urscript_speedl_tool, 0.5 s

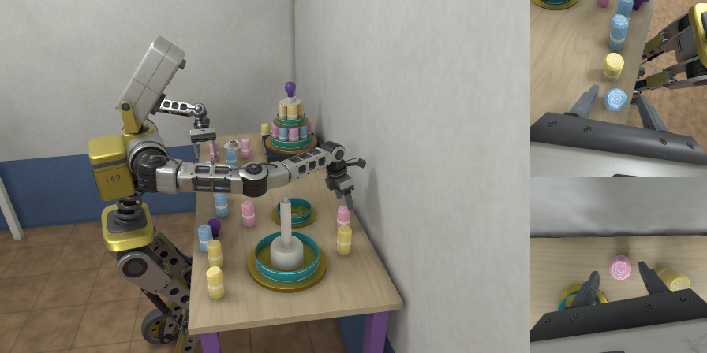R 243 780 1210, 24 97 9, 32 1 -95, 68. L -295 778 1618, 14 77 -63, -98 0 -22, 68. Base. Camera 1707, -2 48 87, 100 5 0

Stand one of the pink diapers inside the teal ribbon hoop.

speedl(in_tool([-0.014, 0.002, 0.060, 0.00, 0.00, 0.02]), a=5) # right
rq_move(97) # right
speedl(in_tool([0.000, 0.000, 0.000, 0.00, 0.00, 0.00]), a=5) # left
rq_move(97) # left
set_base([0.000, 0.000, 0.000])
